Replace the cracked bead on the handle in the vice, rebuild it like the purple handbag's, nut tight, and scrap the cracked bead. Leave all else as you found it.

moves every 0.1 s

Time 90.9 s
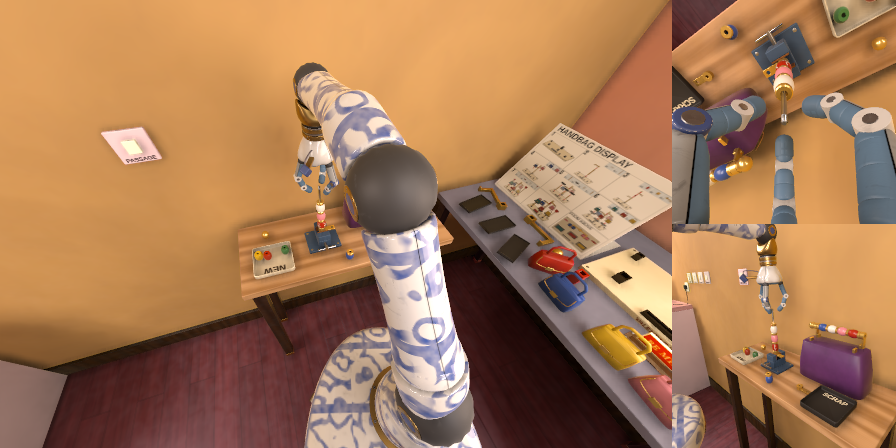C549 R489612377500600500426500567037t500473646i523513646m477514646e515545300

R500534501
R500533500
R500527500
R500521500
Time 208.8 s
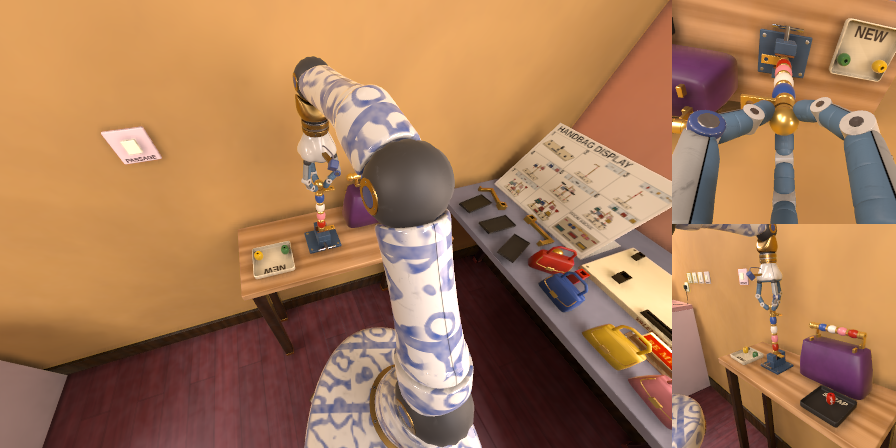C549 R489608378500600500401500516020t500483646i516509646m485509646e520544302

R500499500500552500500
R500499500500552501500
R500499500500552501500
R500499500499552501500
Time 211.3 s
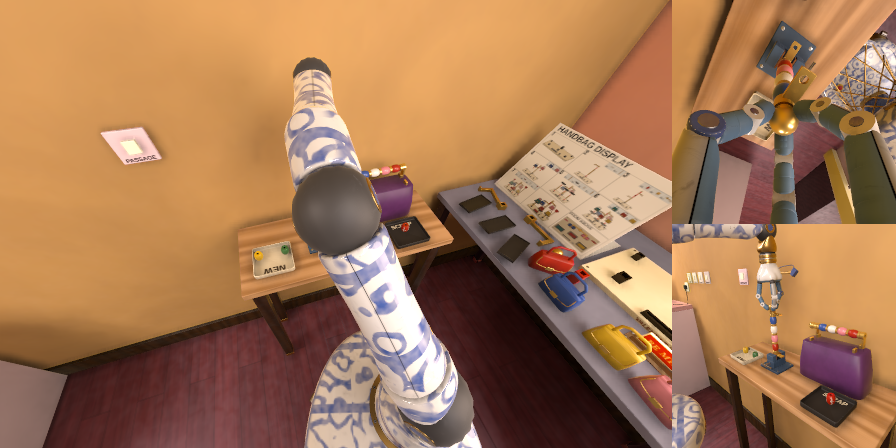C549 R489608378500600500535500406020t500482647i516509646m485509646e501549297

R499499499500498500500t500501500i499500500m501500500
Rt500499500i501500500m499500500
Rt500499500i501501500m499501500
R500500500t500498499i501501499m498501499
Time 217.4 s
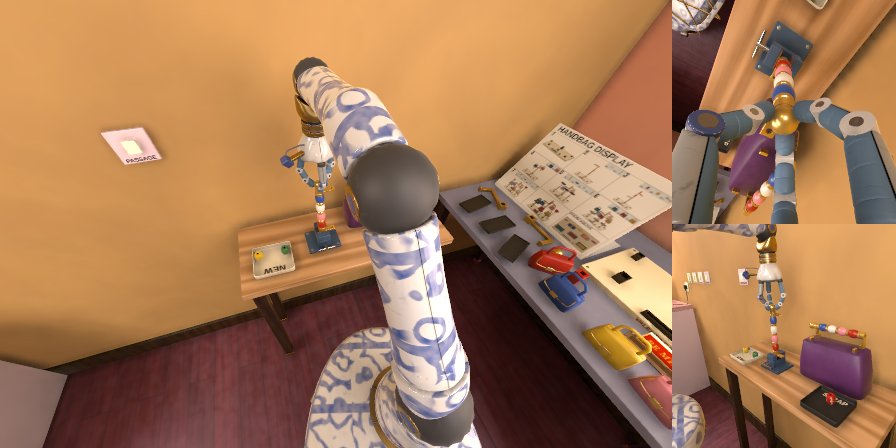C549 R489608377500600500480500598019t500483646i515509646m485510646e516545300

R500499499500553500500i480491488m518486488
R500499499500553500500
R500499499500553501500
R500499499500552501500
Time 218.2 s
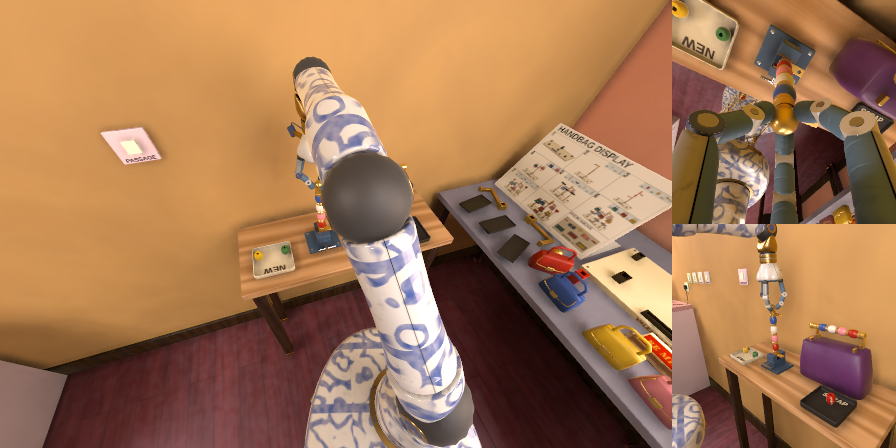C549 R489608377500600500599500516019t500483646i515509646m485509646e509546298

R500500499500552500500e489502496
R500499499500552500500
R499500499500553500500
R499500499500552501500
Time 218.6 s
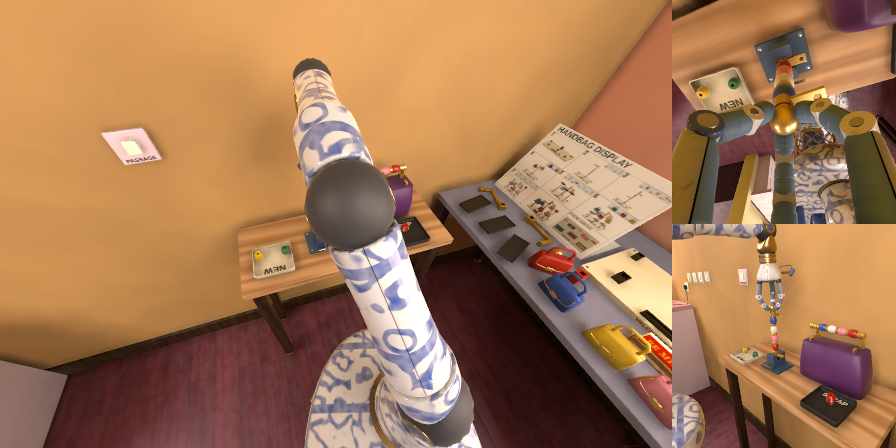C549 R489608378500600500580500440019t500483646i515509646m485509646e504548297

R499500499499552501500
R499500499499548500500
R499500499500530500500
R499500499500510500500
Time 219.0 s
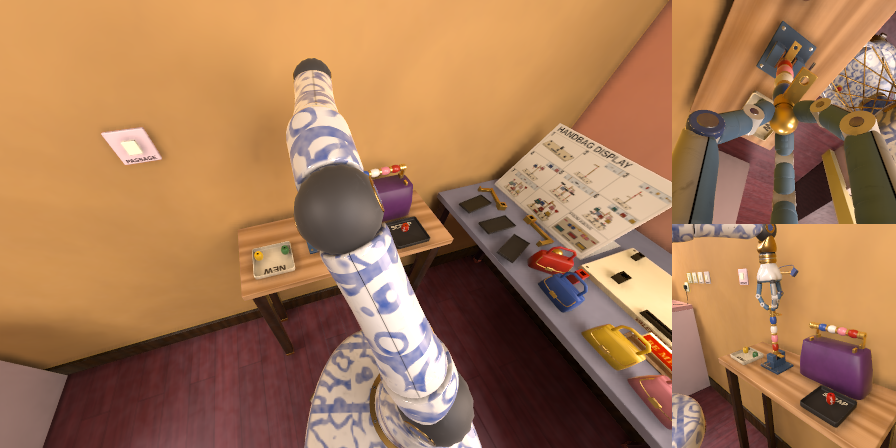C549 R489608378500600500535501406019t500482646i515509646m485509646e501549297

hold
hold
R500500500500500500500
hold
hold
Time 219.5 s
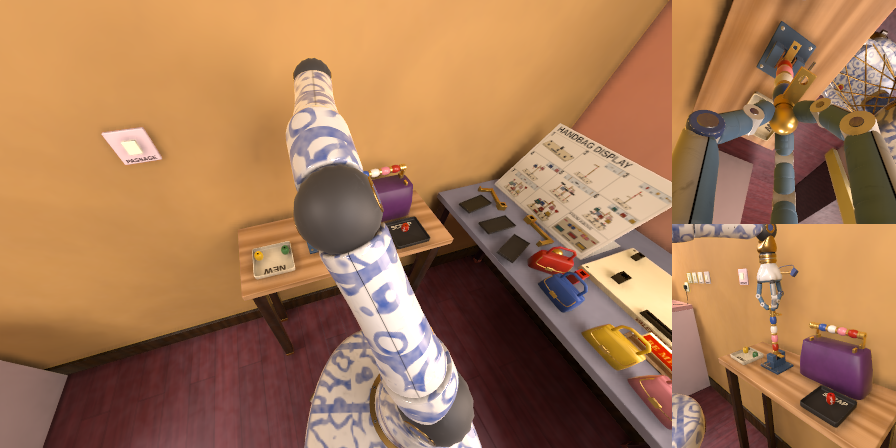C549 R489608378500600500534500406019t500483646i515509646m485509646e501549297

hold
R500500500500500500500
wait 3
Rt500514494i481491489m518488489
R499500499500499500500t500507497i490496495m509494495
R499500499500498500500t500499500i500500501m500500501
R499500499500498500500i501501500m499501500
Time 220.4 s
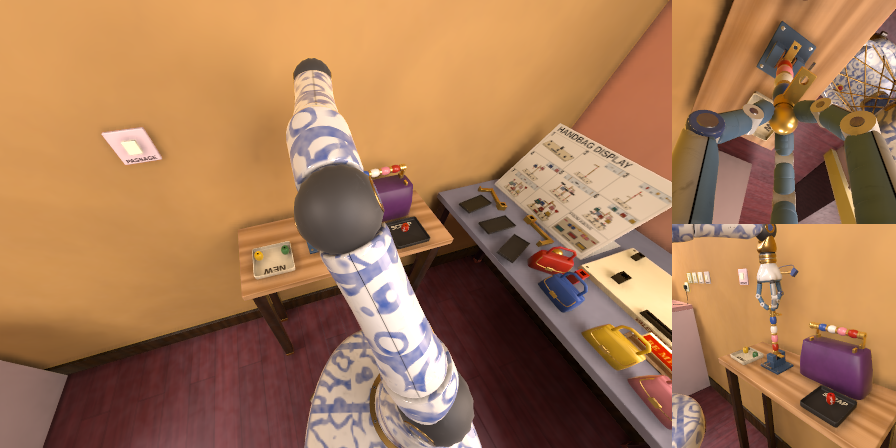C549 R489608378500600500535500406020t500482646i516509646m485509646e501549297

Rt500499500i501501500m499501500
Rt500499499i501501499m498501499
R500500500500496500500t500497500i502501500m497502500
R500499500500479500500t500496499i502502499m497502500
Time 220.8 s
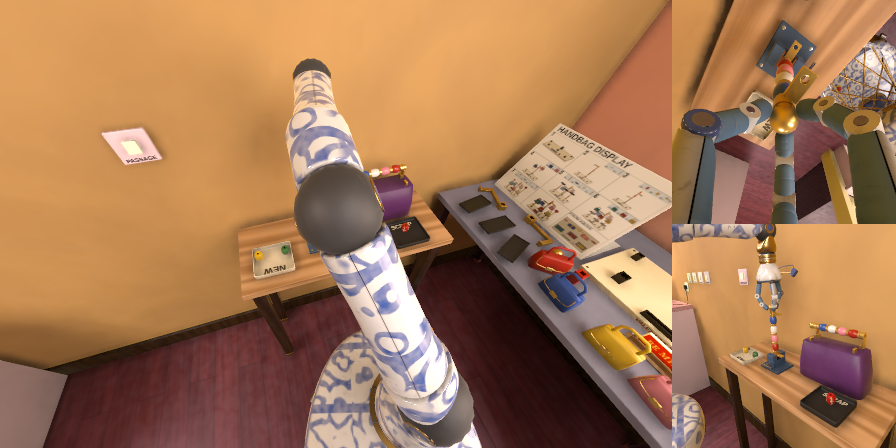C549 R489608377500600500538500408025t500479646i518510646m483510646e502549297

R500499500500461500500t500497500
R501500500500452500500t500499500
R501500500501450499500i501500500m499500500
R500499500501449499500i501500501m499500500
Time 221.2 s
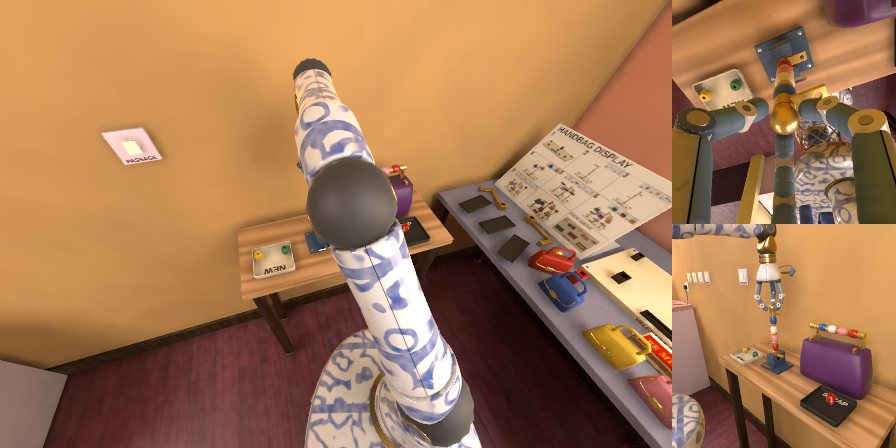C549 R489608377500600500588500452030t500477646i519512646m481512646e506547297

R500499500500449500500t500499500i501500501
R500500500500449500500m499500500
R500500500500449500500i501500500
R501499500500450500500
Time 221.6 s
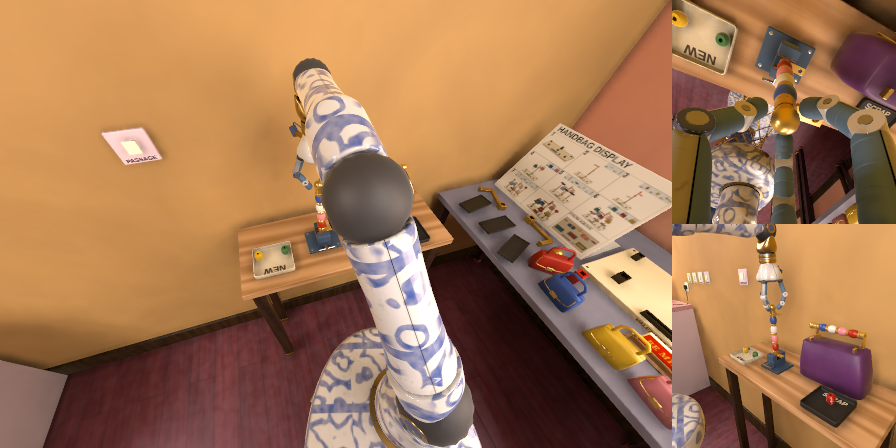C549 R489608377500600500596500528032t500476646i521512647m480512646e509546298

R501499500501449500500
R500500500501450500500
R500500500500450499500
R500500500500449499500
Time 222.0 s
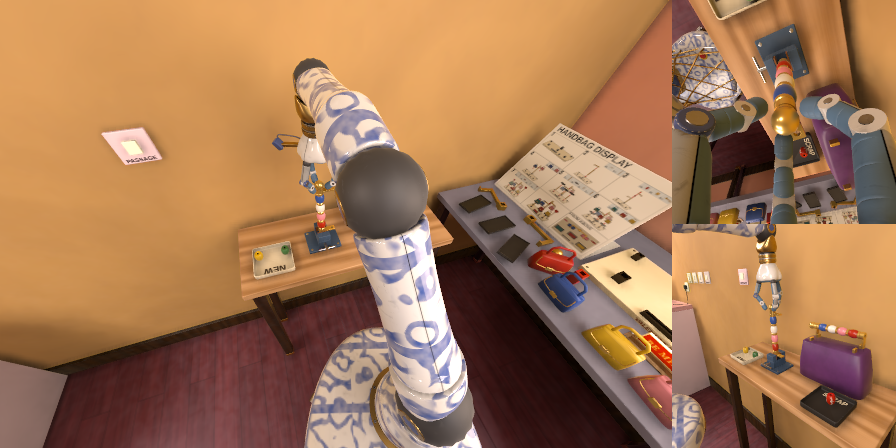C549 R489608377500600500548500588032t500476646i521512646m479512646e513545299

R500500500500450500500
R501499500500449500500e503499501
R500500500500449500500
R500500500501449499500
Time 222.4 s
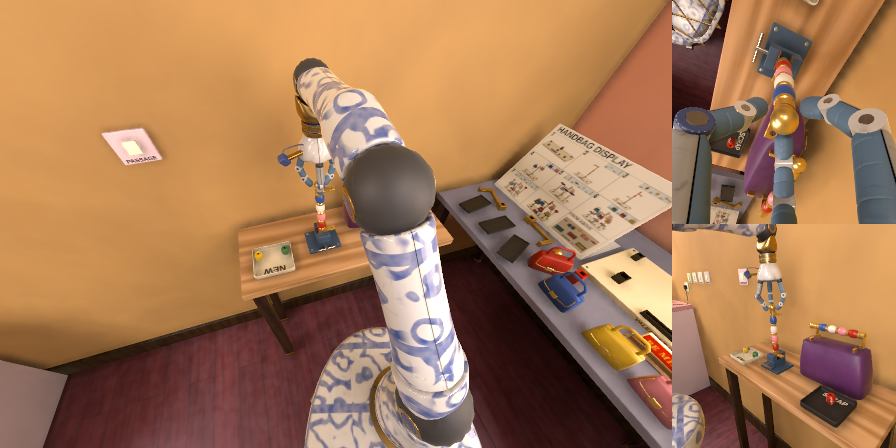C549 R489608377500600500472500596032t500476646i521512646m479512646e515545300

R501500500501450499500
R500500500500450500500
R500500500500449500500
R500499500500450499500
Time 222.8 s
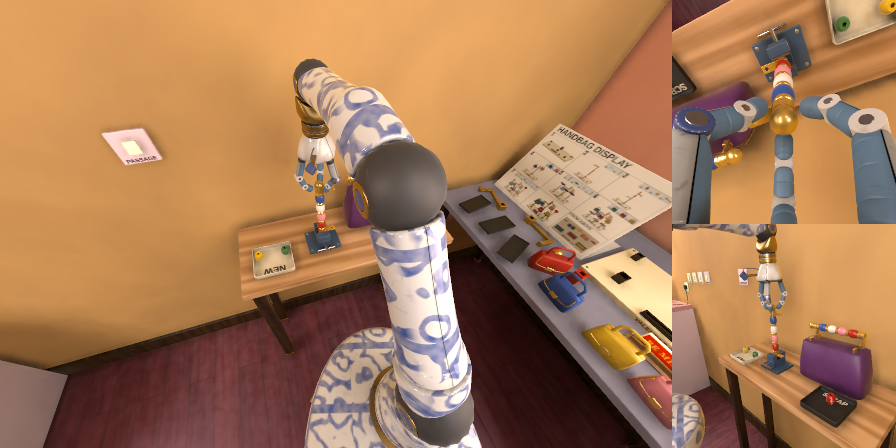C549 R489609377500600500413500548032t500476646i521512646m479512646e518544301

R500499500500450499500
R500500500500449500500
R501500500501449500500
R500500500501450500500
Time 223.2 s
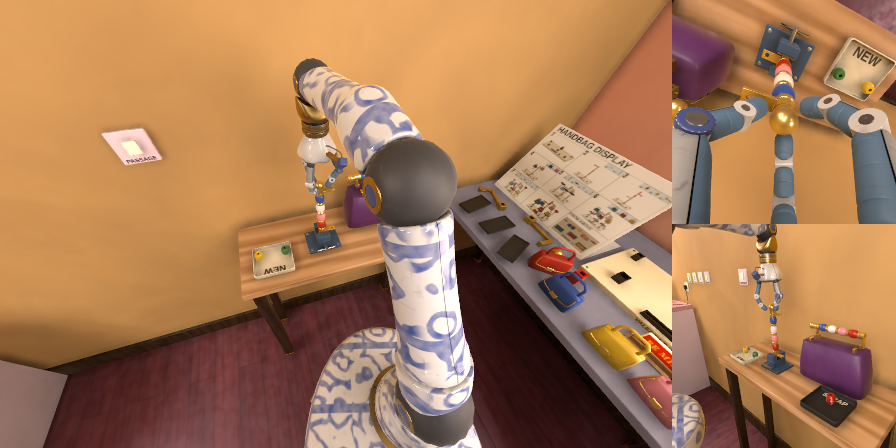C549 R489608377500600500404500473032t500476646i521512646m479512646e521544302

R500500500500449499500
R500500500500449499500
R500500500500453500500
R500500499500471500500
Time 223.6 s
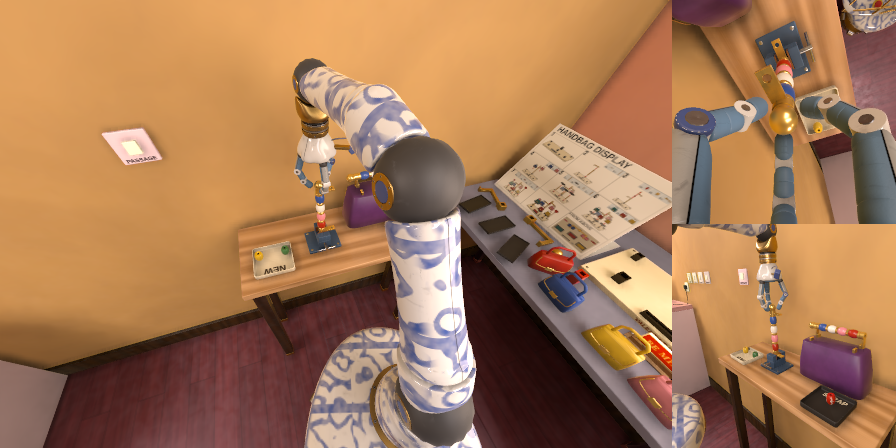C549 R489608378500600500449500414032t500476646i521512646m479512646e523545303

R500500500501490500500
R500499500
hold
hold
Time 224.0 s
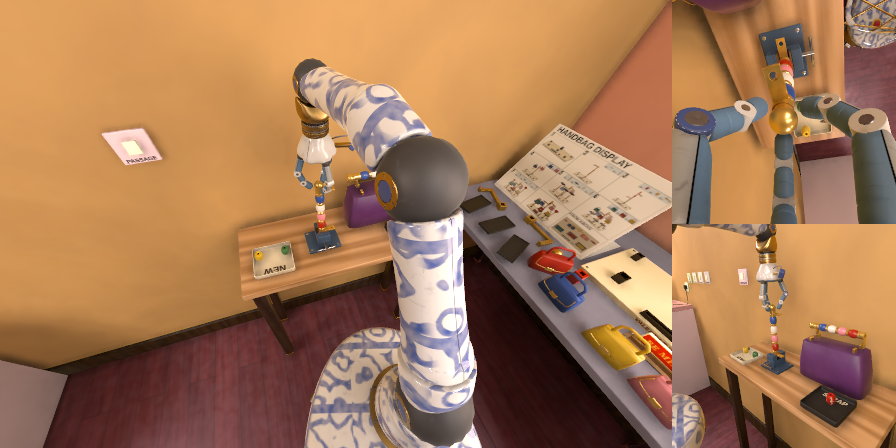C549 R489608377500600500457500410032t500476646i521512646m479512646e524544303

hold
R500500500500501500500t500504500i496498500m504498500
R500501500
R500501500500501500500t500504500i496498500
Rt500504500i496498500m504498500
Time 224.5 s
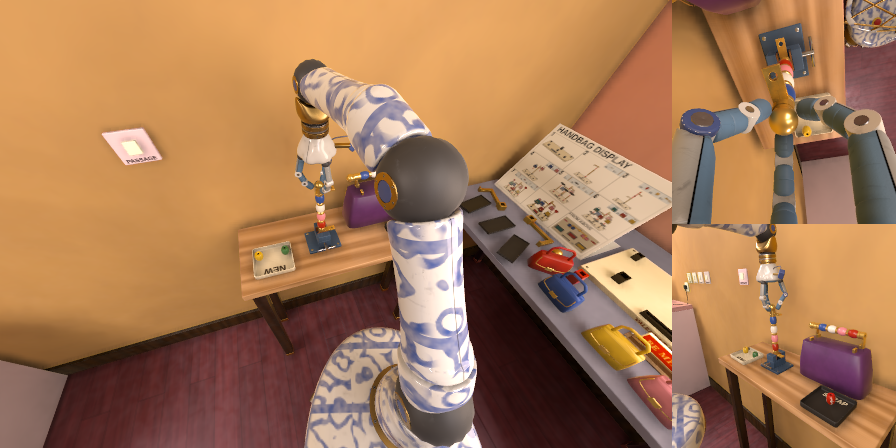C549 R489609378500600501455500410025t500479646i518510646m482510646e524544303

Rt500504500i496498500m504498500
R500499500500503500500t500499500i499500500m501500500
R500500500499520500500t500509495i488493493m512493493
R500500500499538500500t500519490i476486484m524486484
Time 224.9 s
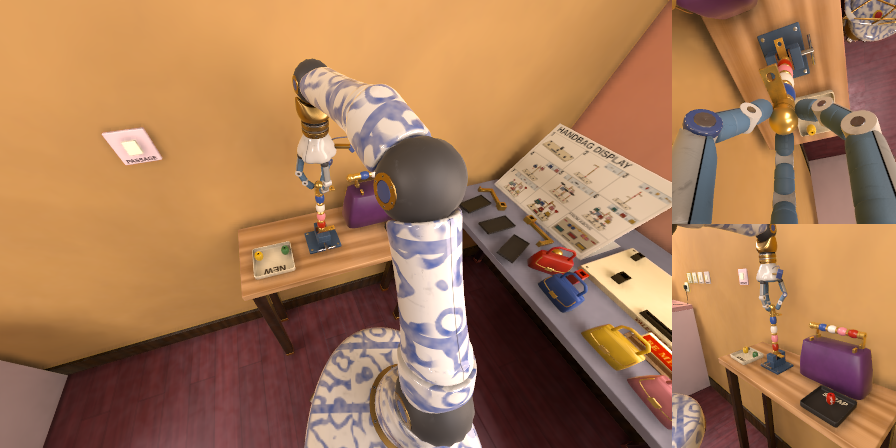C549 R489609378500600500444500417022t500481646i516509646m484510646e523544303

R500500500500547500500t500525486i470482477m530481477
R500499499500548501500i470484478e492500495
R500499499500548501500m527482478
R500499499500549500500
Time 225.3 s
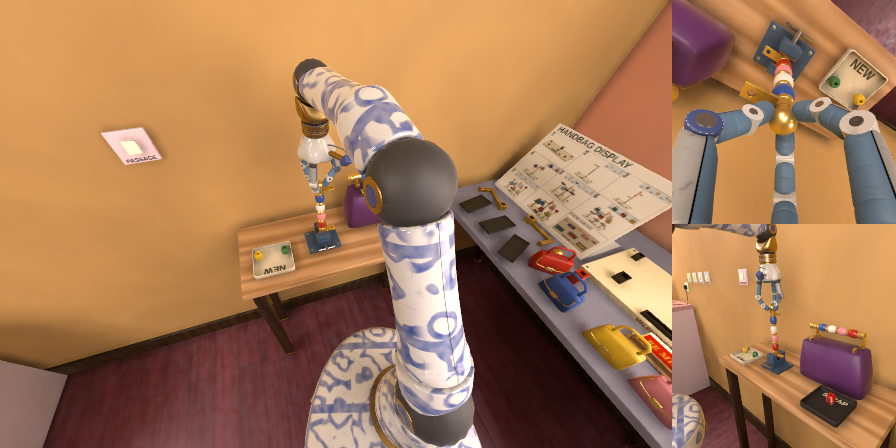C549 R489608377500600500403500476018t500482645i515508645m486509645e520544301

R500499500499549500500
R500499500499549501500
R500499499500548501500
R500499499500547500500
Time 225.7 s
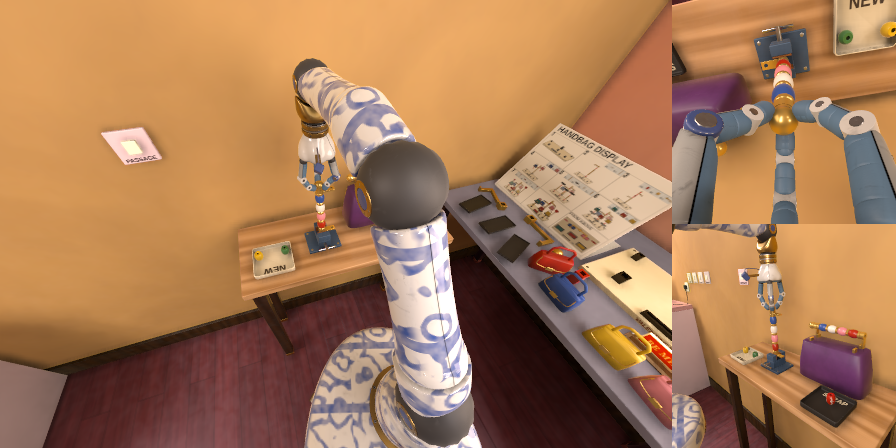C549 R489609378500600500412500548018t500483645i515508645m486509645e518544301

R500499499500539500500m527481479
R500499499500531501500
R500499499500527501500
R500499499500526500500
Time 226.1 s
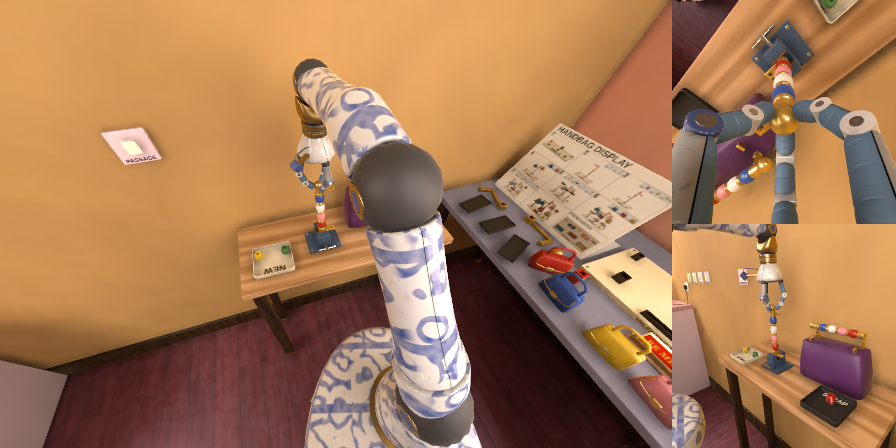C549 R489609378500600500444500583018t500483645i515508645m486510645e516545300

R500499499500526500500
R500499499500525501500
R499499499500525501500i470486478m526479478
R499499499500526500500
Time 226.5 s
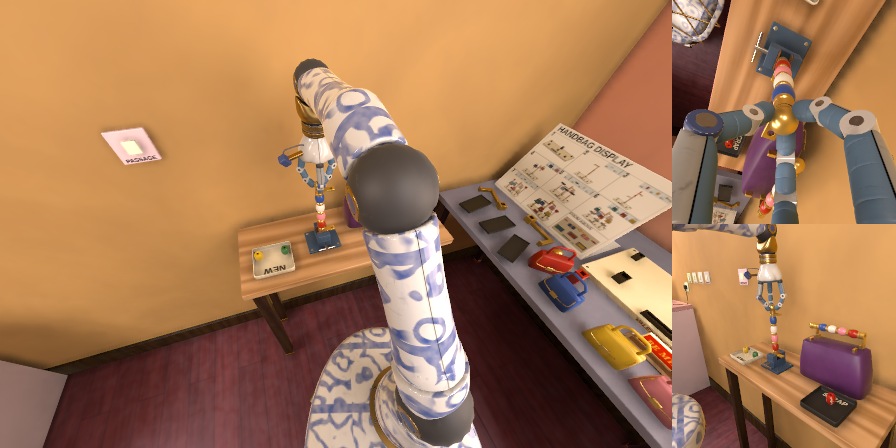C549 R489609378500600500485500599018t500483645i515508645m487510645e515545300

R499499499500526500500
R499499499500525500500
R499499499500519500500
R499499499500512501500e495500498
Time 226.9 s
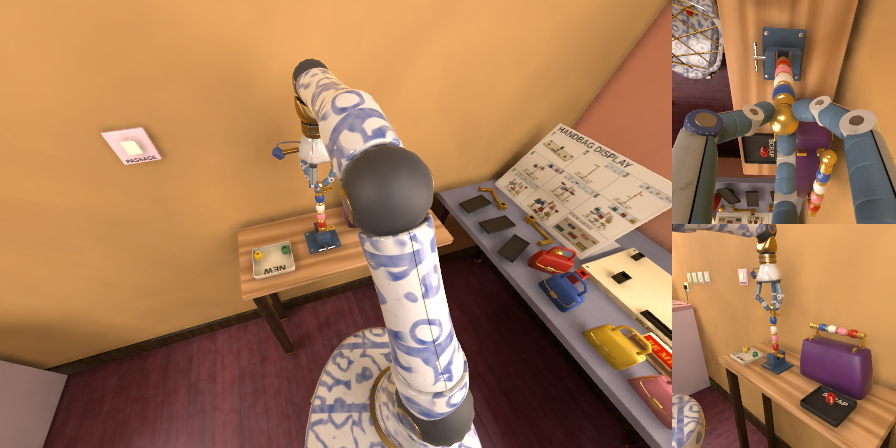C549 R489609377500600500520500598018t500483645i516507645m487511645e514545299

R500500500500500500500i468487478m524477479e500500500
hold
hold
hold
Ri468488478m524476478
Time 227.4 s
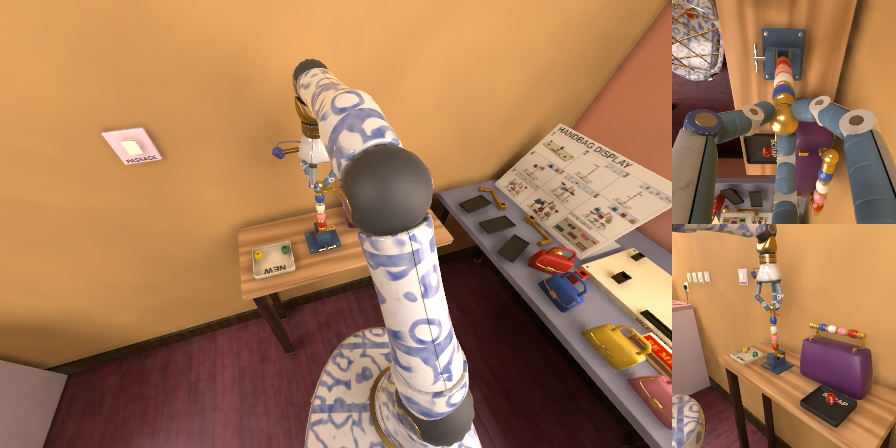C549 R489609378500600500520500598018t500483645i516507645m487510645e514545300

hold
R500500499500508500500
R500500499500520500500
R500499499500528500500i467489478m523475478
